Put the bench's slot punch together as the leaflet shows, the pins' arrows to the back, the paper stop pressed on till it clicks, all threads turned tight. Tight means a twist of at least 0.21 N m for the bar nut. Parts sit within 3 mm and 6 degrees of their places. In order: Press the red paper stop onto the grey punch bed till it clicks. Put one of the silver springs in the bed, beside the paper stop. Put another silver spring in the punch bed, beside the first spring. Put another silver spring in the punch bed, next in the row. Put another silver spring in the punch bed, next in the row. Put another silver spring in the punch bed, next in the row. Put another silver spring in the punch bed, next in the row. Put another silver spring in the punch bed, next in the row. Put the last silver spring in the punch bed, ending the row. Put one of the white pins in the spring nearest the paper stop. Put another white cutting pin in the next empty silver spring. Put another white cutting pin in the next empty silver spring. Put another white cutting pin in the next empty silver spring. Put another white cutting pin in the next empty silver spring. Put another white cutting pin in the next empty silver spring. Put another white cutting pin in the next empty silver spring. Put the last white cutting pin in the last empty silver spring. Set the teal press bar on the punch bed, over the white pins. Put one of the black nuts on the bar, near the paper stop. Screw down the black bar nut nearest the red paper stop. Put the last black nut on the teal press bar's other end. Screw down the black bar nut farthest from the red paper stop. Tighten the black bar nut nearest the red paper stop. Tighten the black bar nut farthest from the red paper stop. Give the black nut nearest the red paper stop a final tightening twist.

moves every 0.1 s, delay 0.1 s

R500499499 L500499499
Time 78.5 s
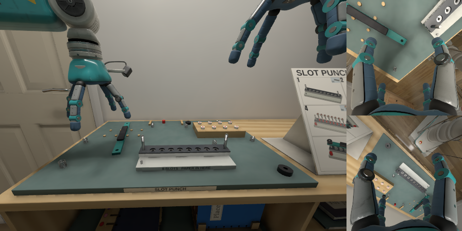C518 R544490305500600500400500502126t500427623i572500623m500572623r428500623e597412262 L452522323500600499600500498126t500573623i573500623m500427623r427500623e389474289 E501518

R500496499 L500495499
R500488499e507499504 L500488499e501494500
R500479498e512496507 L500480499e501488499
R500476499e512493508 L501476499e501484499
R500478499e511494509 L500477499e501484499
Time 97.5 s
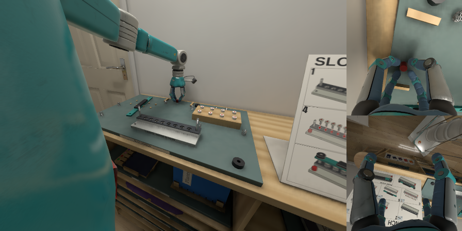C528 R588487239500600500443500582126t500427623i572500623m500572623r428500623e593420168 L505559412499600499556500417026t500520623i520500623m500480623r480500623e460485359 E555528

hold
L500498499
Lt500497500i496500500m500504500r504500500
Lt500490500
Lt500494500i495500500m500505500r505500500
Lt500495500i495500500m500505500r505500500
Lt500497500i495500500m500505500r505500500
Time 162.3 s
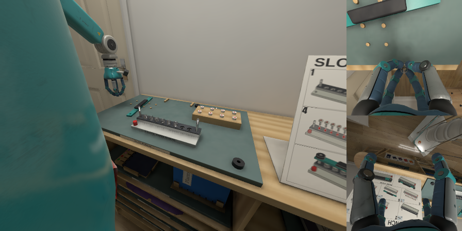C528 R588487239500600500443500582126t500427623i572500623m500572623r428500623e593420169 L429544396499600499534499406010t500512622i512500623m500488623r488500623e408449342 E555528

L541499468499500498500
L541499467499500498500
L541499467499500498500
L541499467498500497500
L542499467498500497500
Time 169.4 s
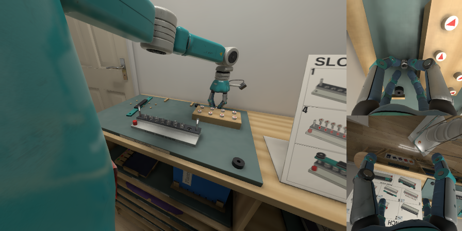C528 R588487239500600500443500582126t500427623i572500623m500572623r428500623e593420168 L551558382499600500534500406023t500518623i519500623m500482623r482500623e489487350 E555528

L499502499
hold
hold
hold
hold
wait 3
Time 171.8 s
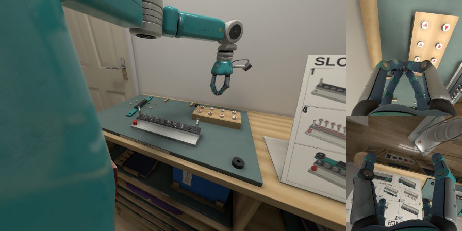C528 R588487239500600500443500582126t500427623i572500623m500572623r428500623e593420168 L546537375500600502552502414010t500512622i512500622m500488622r489500622e476475357 E555528

L466496457502462497500
L466499456502458496500
L466499456502456495500
L465499456501456494500
L465499456501456494500
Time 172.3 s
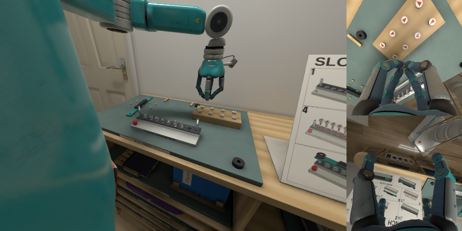C528 R588487239500600500443500582126t500427623i572500623m500572623r428500623e593420168 L528535352504600509596498474010t500512622i512500622m500488622r489500622e455472360 E555528

L465499455500459494500
L467502457500465494500
L473515466500473496500
L481527477500481497500
L491531488499491499500
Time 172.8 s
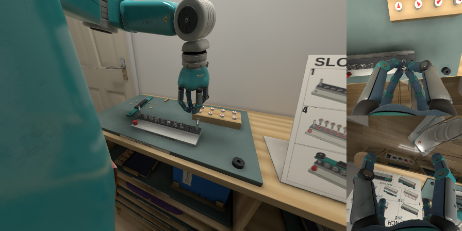C528 R588487239500600500443500582126t500427623i572500623m500572623r428500623e593420169 L513542333507599514595489530010t500512622i512500622m500488622r489500622e447475360 E555528

L497526496499497500500
L500514499
hold
hold
L499499500
L499502500501500500500
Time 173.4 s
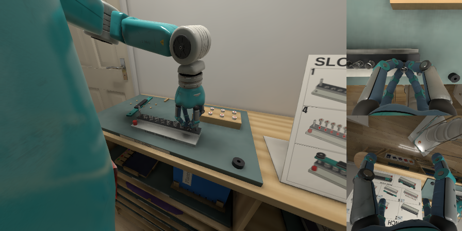C528 R588487239500600500443500582126t500427623i572500623m500572623r428500623e593420168 L512549332507599513594489533010t500512622i512500622m500488622r489500622e448479360 E555528

L500504500501500501500
L500504499
L500502499
L499501498
L498501498
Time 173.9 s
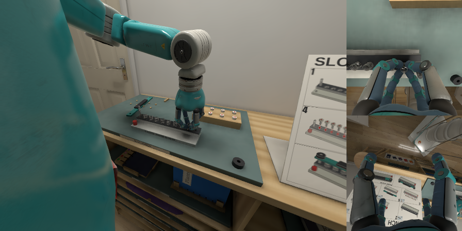C528 R588487239500600500443500582126t500427623i572500623m500572623r428500623e593420168 L512551332506599514594490533010t500512622i512500622m500488622r489500622e449481360 E555528

L498501498499500500500
L499500500497500501500
L500500502492500504500
L501500503488500506500e501493501
L501499502490500504500
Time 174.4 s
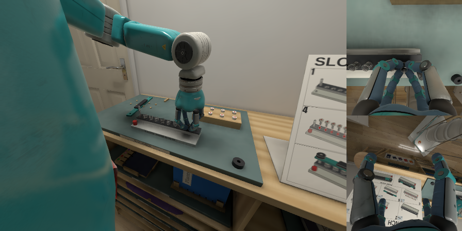C528 R588487239500600500443500582126t500427623i572500623m500572623r428500623e593420168 L512552332502600506594496534010t500512622i512500622m500488622r489500622e449480360 E555528

hold
hold
Lt500496498i494500497m501505498r505500498
Lt500499499i498500499m500502499r502500499
Lt500501500i501500500m500499500r499500500
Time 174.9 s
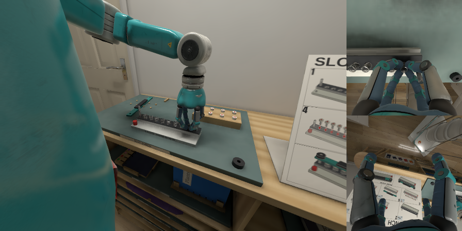C528 R588487239500600500443500582126t500427623i572500623m500572623r428500623e593420169 L512552332499600500594501534010t500512622i512500622m500488622r489500623e449479360 E555528

Lt500502500i502500500m500498500r498500500
Lt500503500i503500500m500497500r497500500
Lt500504500i504500500m500496500r496500500
Lt500505500i504500500m500495500r495500500
Li504500500r495500500
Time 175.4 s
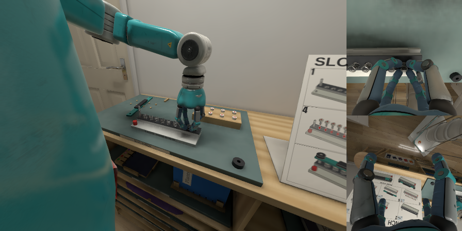C528 R588487239500600500443500582126t500427623i572500623m500572623r428500623e593420168 L512552332500600500594501534018t500516622i516500622m500484622r485500623e449479360 E555528

Lt500503501m500497501
Li502500501
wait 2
L500496500
L499489500
L499480500
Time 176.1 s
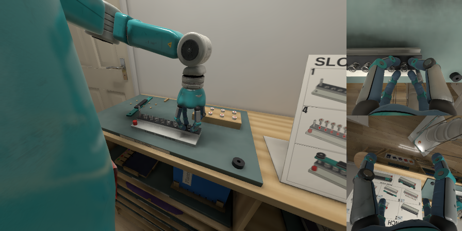C528 R588487239500600500443500582126t500427623i572500623m500572623r428500623e593420168 L512551332500600500594501534026t500520623i520500623m500481623r481500623e448478360 E555528

L500466502
L503458508
L512470525
L520488542
L524497551
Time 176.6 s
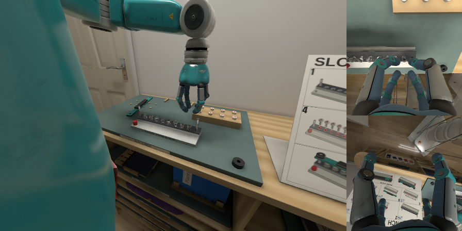C528 R588487239500600500443500582126t500427623i572500623m500572623r428500623e593420169 L515537337500600500594500534026t500520623i520500623m500481623r481500623e447471360 E555528

L524500551
L521506545
L516513536
L509522522
L503526507
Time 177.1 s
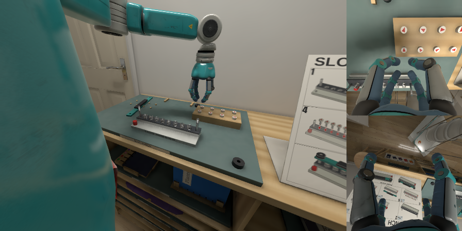C528 R588487239500600500443500582126t500427623i572500623m500572623r428500623e593420168 L527541363499600499594501534026t500520623i520500623m500481623r481500623e456477360 E555528

L500517500
hold
L499499499
hold
L499500499
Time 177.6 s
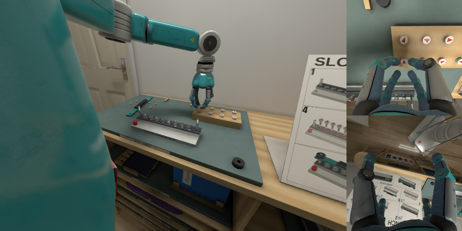C528 R588487239500600500443500582126t500427623i572500623m500572623r428500623e593420168 L527547364500600500594501534026t500520623i520500623m500481623r481500623e457479360 E555528

L499506500
L499512500
L500514499500500501500
L500511499
L499506500
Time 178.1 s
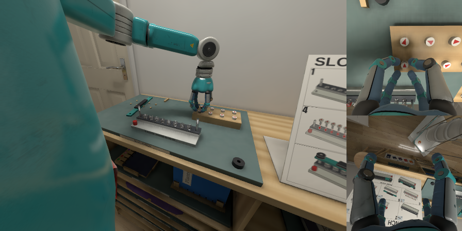C528 R588487239500600500443500582126t500427623i572500623m500572623r428500623e593420168 L527552364499600500594501534026t500520623i520500623m500481623r481500623e458481360 E555528

hold
hold
hold
Lt500495500i495500500m500505500r503500501
Lr504500501
Lt500494500i494500500m500506500r505500500
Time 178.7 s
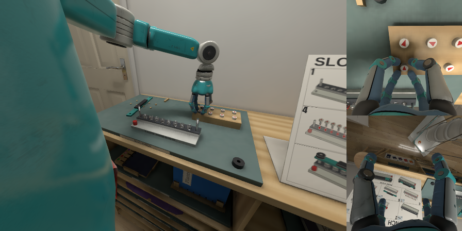C528 R588487239500600500443500582126t500427623i572500623m500572623r428500623e593420169 L527553364499600500594501534022t500518623i518500624m500482624r482500623e458482360 E555528

Lt500494500i494500500m500506500r506500500
Li495500500m500505500r506500500
Lt500498499i497500499m500503499r502500499
Lt500496497i492500496m500508496r506500496
Lt500493495i489500493m500511493r509500494
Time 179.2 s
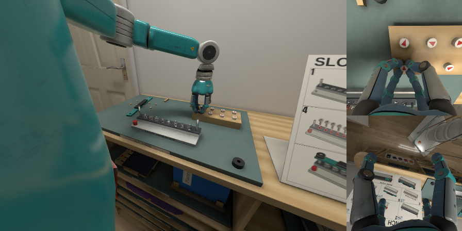C528 R588487239500600500443500582126t500427623i572500623m500572623r428500623e593420169 L527553364499600500594501534013t500513624i513500624m500487624r486500624e458482360 E555528

L500499499i490500494m500510494
L500491499t500494497i491500495r507500496
L500481499
L498466499r507500497
L494458498
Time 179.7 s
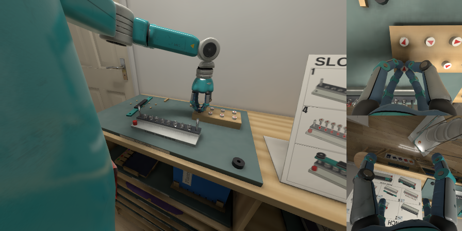C528 R588487239500600500443500582126t500427623i572500623m500572623r428500623e593420168 L527548364499600500594502534011t500512623i512500623m500488623r487500622e457478360 E555528

L478469494
L461485491
L450495489e455481496
L449498488e454479493
L450499488
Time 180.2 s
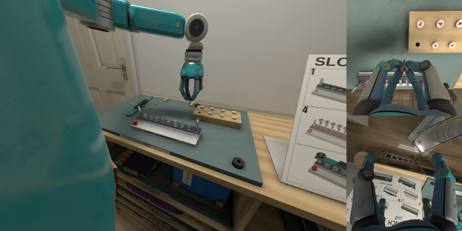C528 R588487239500600500443500582126t500427623i572500623m500572623r428500623e593420168 L510538360499600500594501534011t500512623i512500623m500488623r487500622e438468359 E555528

L451499488
L450499488
L450499488
L452499489
L456500490
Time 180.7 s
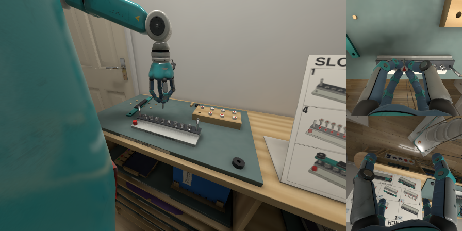C528 R588487239500600500443500582126t500427623i572500623m500572623r428500623e593420169 L484538353499600500594501534011t500512623i512500623m500488623r487500622e416454349 E555528

L469505492
L482511495
L492508498
L497502500
L499499500
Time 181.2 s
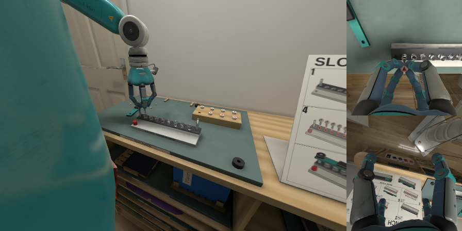C528 R588487239500600500443500582126t500427623i572500623m500572623r428500623e593420168 L472541350499600500594501534011t500512623i512500623m500488623r487500622e411450344 E555528

hold
hold
hold
L500499500
L500499501
hold
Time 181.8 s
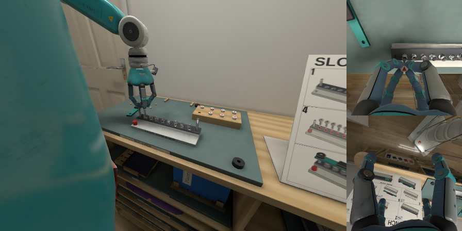C528 R588487239500600500443500582126t500427623i572500623m500572623r428500623e593420169 L472541351499600500594501534011t500512623i512500623m500488623r487500622e411450344 E555528

L500499500
Lt500493497i491501496r506501498
hold
L500502499
L500507499
L499511500i491501495r507501496
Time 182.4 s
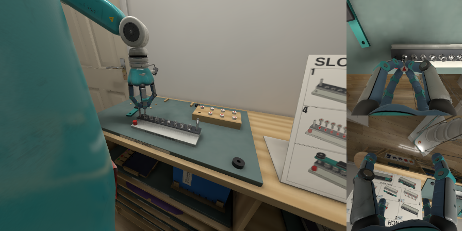C528 R588487239500600500443500582126t500427623i572500623m500572623r428500623e593420169 L472542351499600500594501534011t500512623i512500623m500488623r487500623e412451345 E555528

L499511500
L500509499
L500505499
L499504500r506501497
L499505500
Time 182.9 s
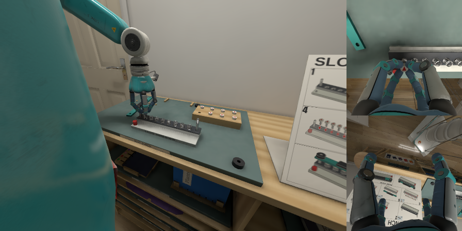C528 R588487239500600500443500582126t500427623i572500623m500572623r428500623e593420169 L472547351499600500594501534011t500512623i512500623m500488623r487500622e413453347 E555528

L500504500
hold
hold
hold
hold
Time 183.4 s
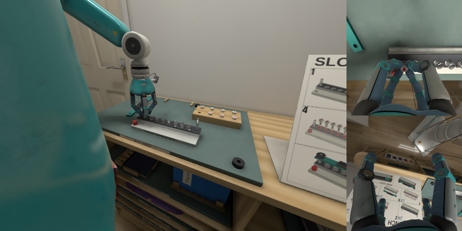C528 R588487239500600500443500582126t500427623i572500623m500572623r428500623e593420169 L472549351499600500594501534011t500512623i512500622m500488623r487500622e413454347 E555528

Lt500495497i494501497m500507497r505501498
Lt500498499i498500499m500502499r502500499
Lt500501500i501500500m500499500r499500500
Lt500502500i502500500m500498500r498500500
Lt500503500i503500500m500497500r497500500
Lt500504500i504500500m500496500r495500500
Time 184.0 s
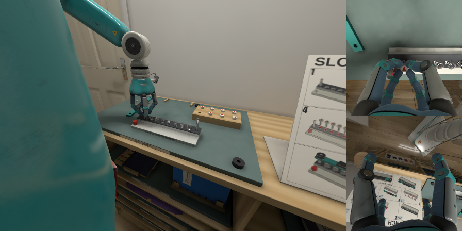C528 R588487239500600500443500582126t500427623i572500623m500572623r428500623e593420169 L472549351499600500594501534015t500514623i514500623m500486623r486500623e413454347 E555528

Lt500505500i505500500m500495500
hold
hold
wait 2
L499498499
L500496499
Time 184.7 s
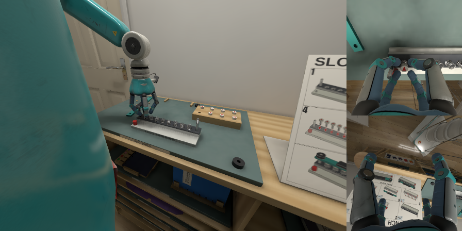C528 R588487239500600500443500582126t500427623i572500623m500572623r428500623e593420169 L472549351499600500594501534025t500519623i519500623m500481623r481500623e413454347 E555528

L505488500500501500500r499500500
L513481501500503500500
L530485504500509500500
L546493506500516500500
L554498507500522500500e540531524
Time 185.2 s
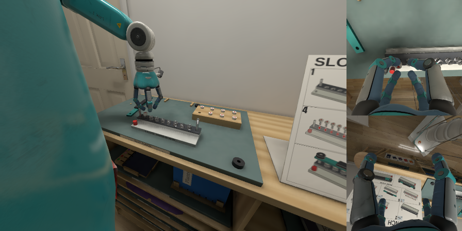C528 R588487239500600500443500582126t500427623i572500623m500572623r428500623e593420169 L482543352499600500597501524025t500519623i519500623m500480623r480500623e420460352 E555528

L555499507501526500500e546528521
L556498506501528500500
L555499505500528500500
L554499506500528500500
L555499507501528499500
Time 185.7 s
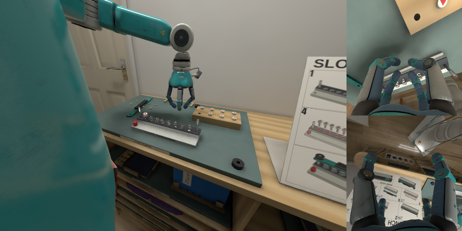C528 R588488239500600500443500582126t500427623i572500623m500572623r428500623e593420169 L511544356498600500597502476025t500519623i519500623m500480623r480500623e445474360 E555528

L553498506501524499500
L548500505500519500500
L536506504500513500500
L523511503501507499500
L510507501501503499500
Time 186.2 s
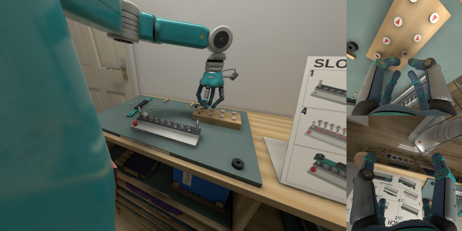C528 R588488239500600500443500582126t500427623i572500623m500572623r428500623e593420169 L536547359498600500582501443025t500519623i519500623m500480623r480500623e466481359 E555528

L503501500
hold
hold
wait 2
L498498499
hold
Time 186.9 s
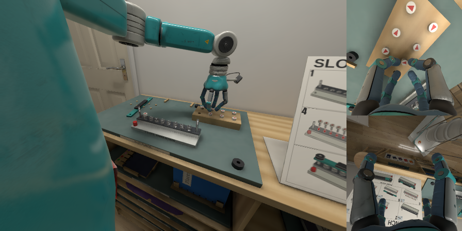C528 R588488239500600500443500582126t500427623i572500623m500572623r428500623e593420169 L538548359499600501581501442025t500519623i519500623m500481623r480500623e467481358 E555528

hold
hold
L499506499499500500500
L499513500
L499515500499499500500
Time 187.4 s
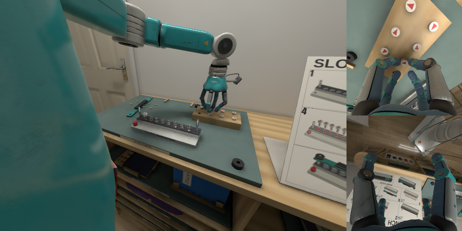C528 R588488239500600500443500582126t500427623i572500623m500572623r428500623e593420169 L537551359499600500582501442025t500519623i519500623m500480623r480500623e467483358 E555528

L499512499
L499506499
hold
hold
Lt500496500i497500500m500503500r503500500
Li496500500m500504500r510500500
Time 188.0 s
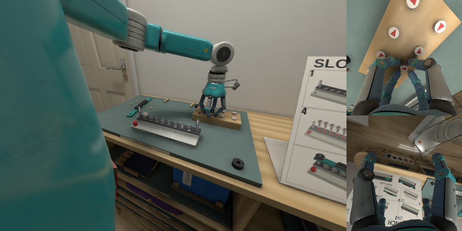C528 R588488239500600500443500582126t500427623i572500623m500572623r428500623e593420169 L537554359499600499582500443025t500519623i519500623m500481623r480500623e467485358 E555528

Lt500495500
Lt500495500i496500500m500505500r505500500
Lt500496500i496500500m500505500r504500500
Lt500496500i495500500
Lt500499499i498500499m500501499r502500499
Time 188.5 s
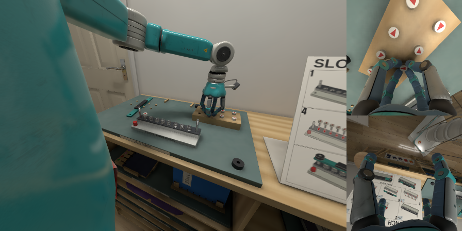C528 R588488239500600500443500582126t500427623i572500623m500572623r428500623e593420169 L537554359499600499582500443013t500513624i515500624m500486623r488500624e467485358 E555528

Lt500496497i493500496m500506496r508500496
L499499500t500493496i490500495m500510495r511500494
L499490500m500509496
L499478499t500494497r509500495
L499462499500501500500m500508496
